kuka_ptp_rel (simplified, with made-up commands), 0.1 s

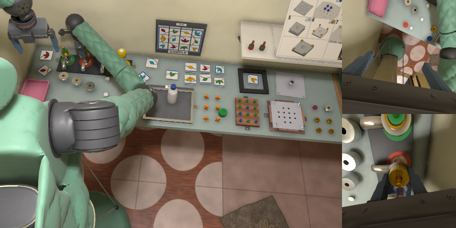R joints 36 19 -44 85 37 -100 129, 806 -94 891, 0 0 -100, 100 1 0, 42. L joints 164 -2 -139 135 -17 33 -126, 444 -37 1347, 0 0 -100, 0 -100 0, 110. Torso joints 896. Camera -303 -366 2200, 47 -10 -88, -11 -99 6

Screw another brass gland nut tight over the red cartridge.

R: PTP_REL {A1 -0.68, A2 -0.80, A3 1.43, A4 -0.06, A5 -1.35, A6 -0.62, A7 5.16}
R: GRIP(32.0)
